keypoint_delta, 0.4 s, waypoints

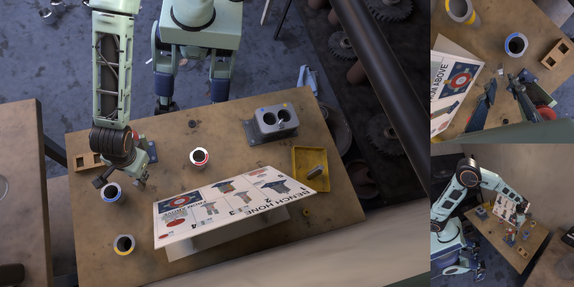R -172 834 206, 0 100 -1, -92 1 39, 32. Base. Camera 1765, 7 94 35, 100 -7 0

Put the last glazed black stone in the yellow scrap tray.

R501532499499501500500501502 B500500500
